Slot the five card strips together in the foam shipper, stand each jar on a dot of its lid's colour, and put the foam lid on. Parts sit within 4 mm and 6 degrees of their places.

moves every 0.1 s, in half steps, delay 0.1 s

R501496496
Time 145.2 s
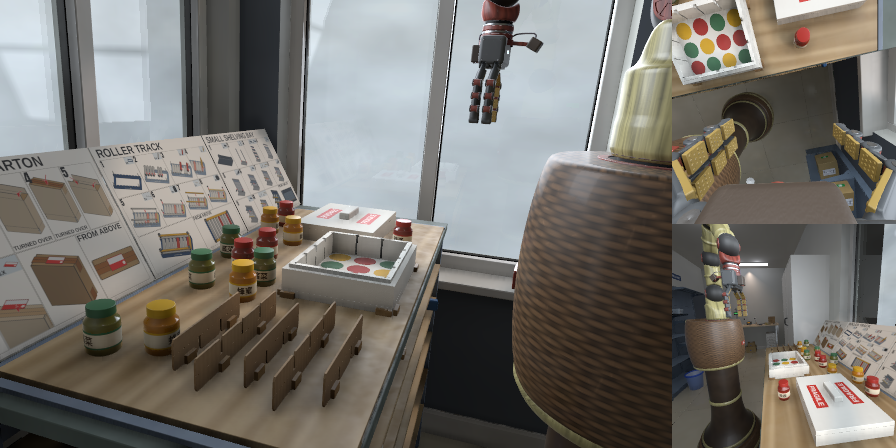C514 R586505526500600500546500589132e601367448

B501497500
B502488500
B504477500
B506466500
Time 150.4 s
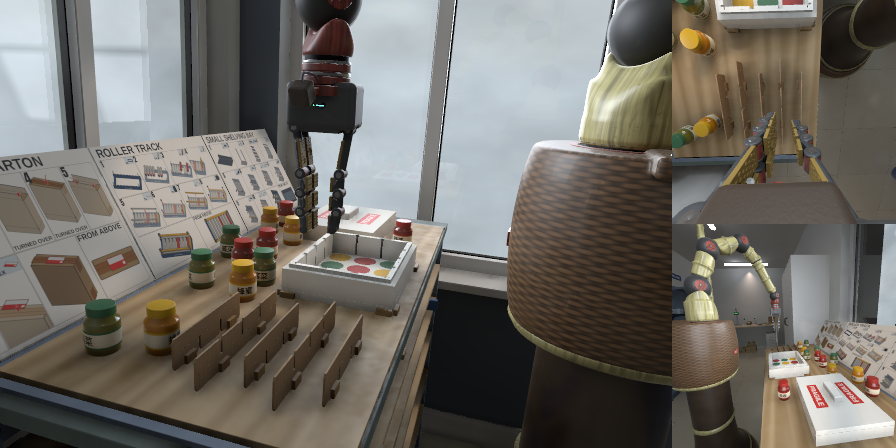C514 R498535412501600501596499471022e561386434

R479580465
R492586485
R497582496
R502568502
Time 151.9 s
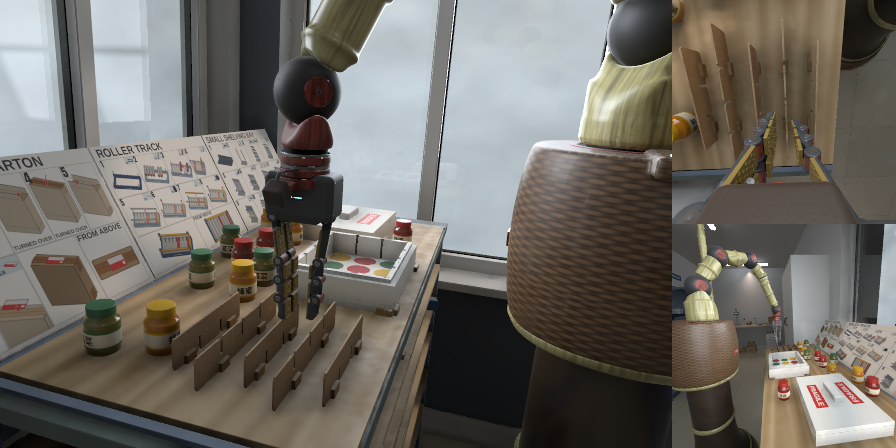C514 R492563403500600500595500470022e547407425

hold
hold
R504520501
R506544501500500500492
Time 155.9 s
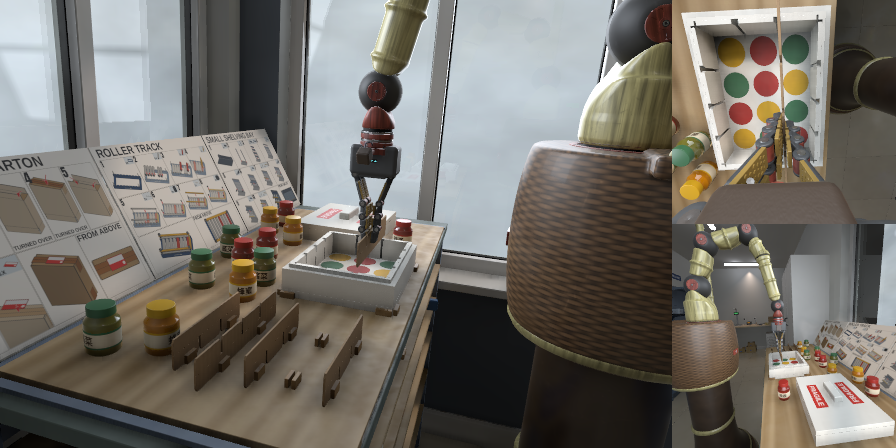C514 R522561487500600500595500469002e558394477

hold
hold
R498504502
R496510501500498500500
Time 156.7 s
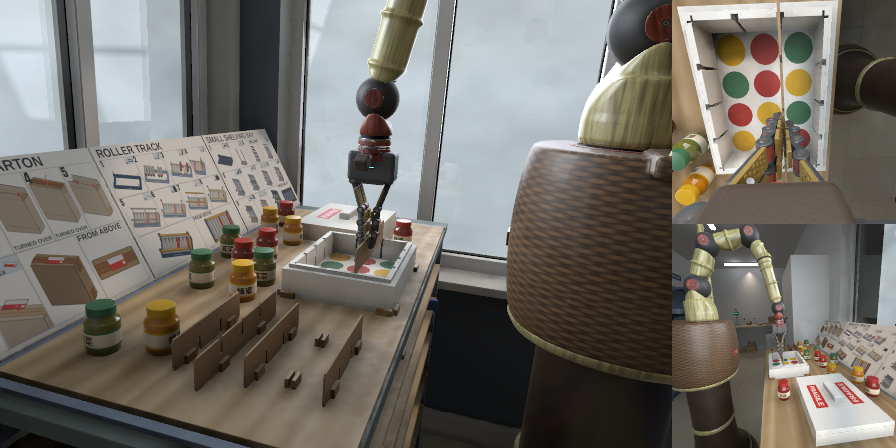C514 R521565487500600500596500470002e556397478

R504524501
R502528500
R502530500
R502530500
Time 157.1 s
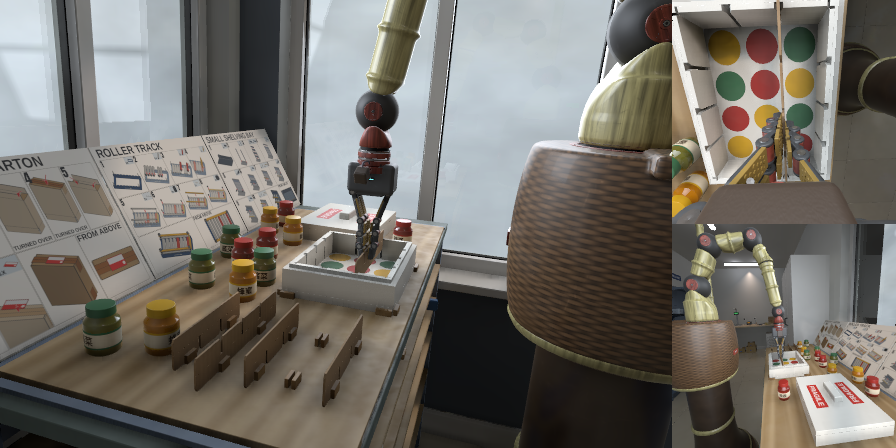C514 R521570487500600500595500470002e553401479

R502524502
R504516501
hold
R504500499
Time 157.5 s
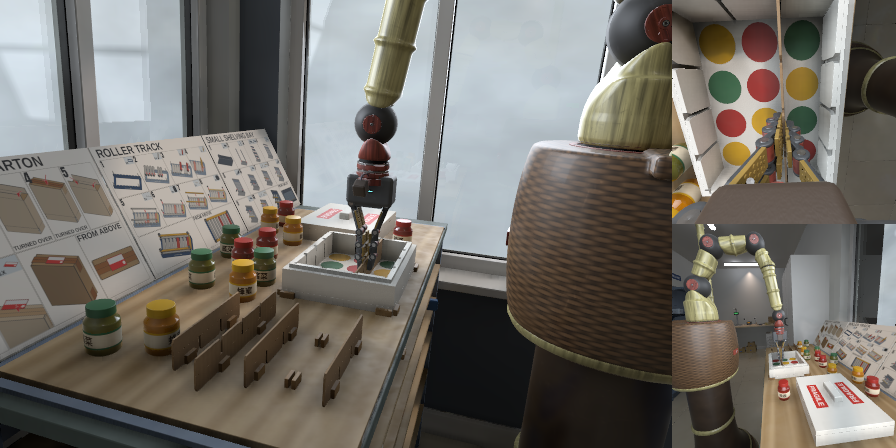C514 R521576487500600500596500470002e550406479

hold
hold
R502498502500500500510
hold
hold
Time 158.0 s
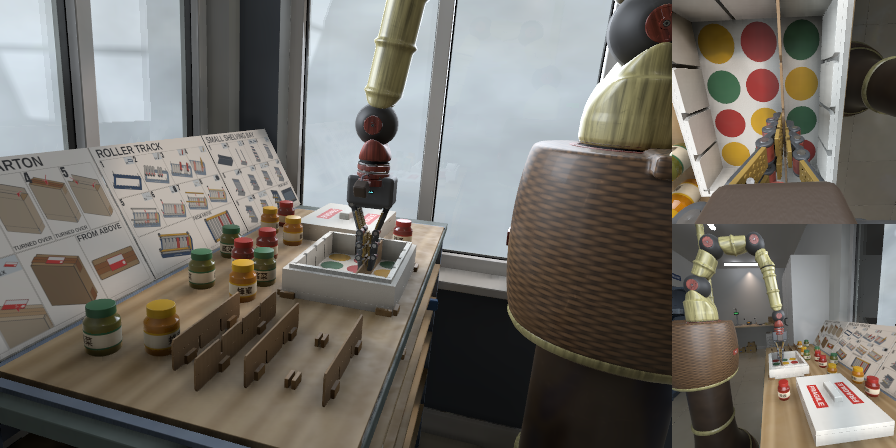C514 R521576487500600500595500470002e550407479

hold
R502496500
hold
R502492500
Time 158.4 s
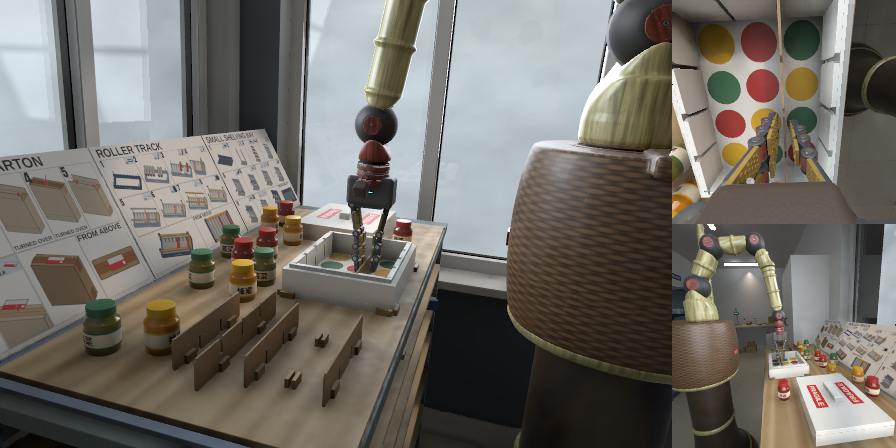C514 R521576487500600500595500470016e550407479

R502472502
R502450500
R497434492
R489432481500500500506
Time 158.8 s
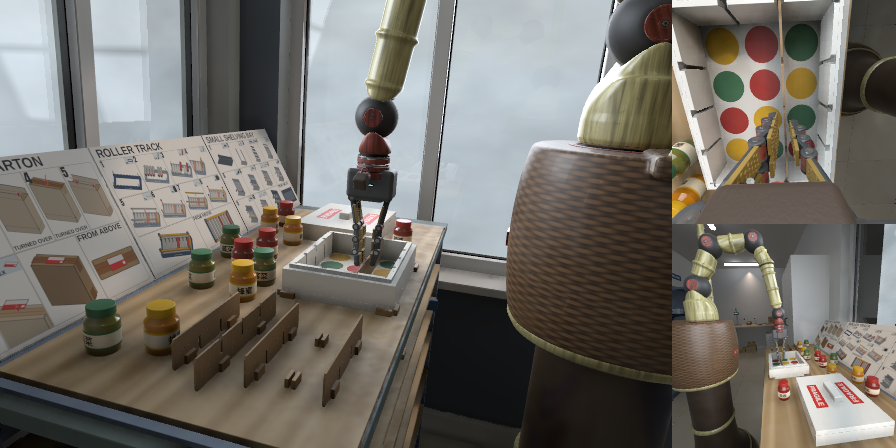C514 R521571487500600500595500470016e552402479

R468444456
R450462432
R436482412
R428492403
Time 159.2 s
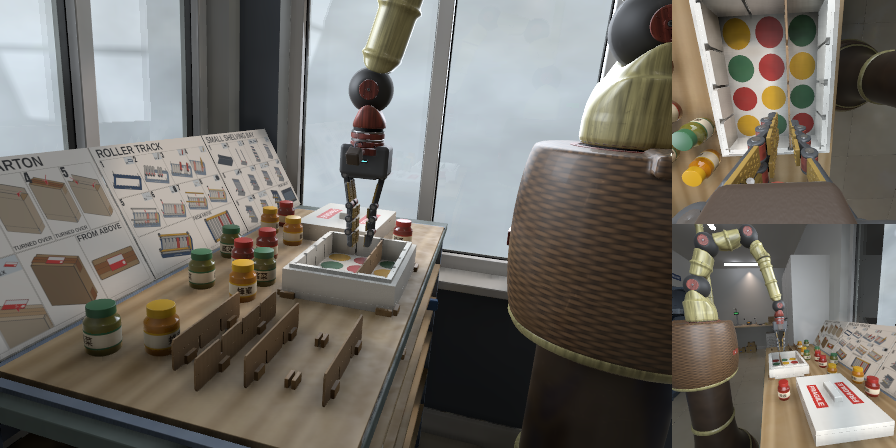C514 R515560478500600501595501470019e555395471

R429498397
R427496397
R429496397
R430496399
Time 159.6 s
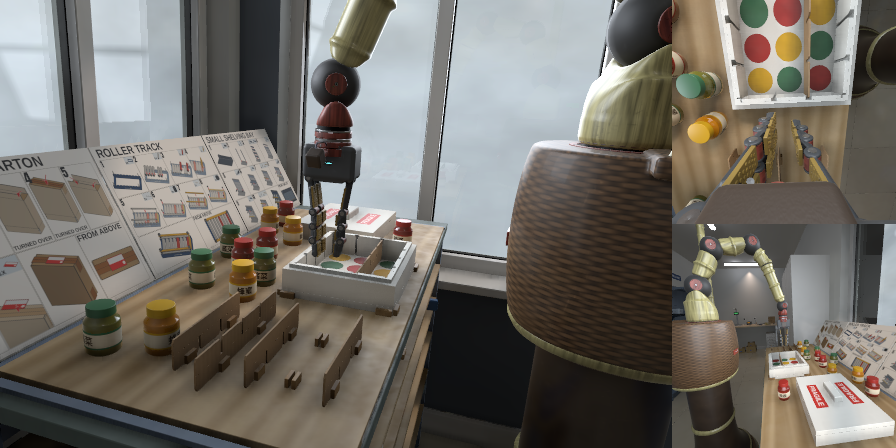C514 R499559457500600501596500470022e549398457

R430498399
R427498397
R427500397
R430502401
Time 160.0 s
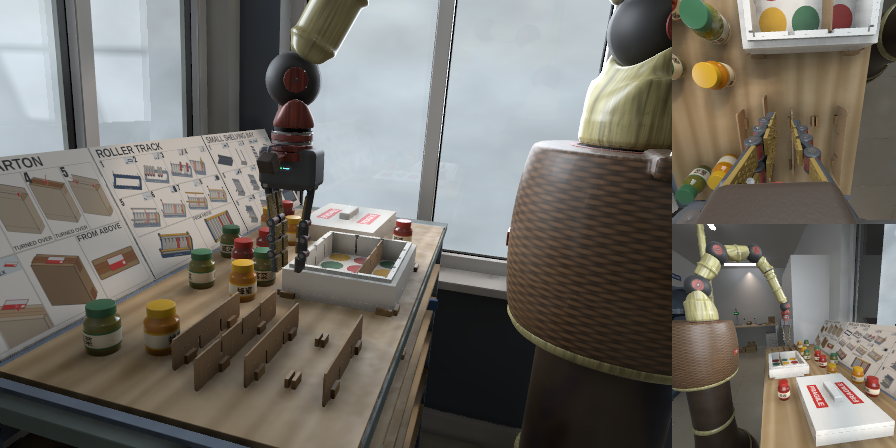C514 R483559435500600501595500470022e543404444

R437512412
R448522426
R467530452
R485530478
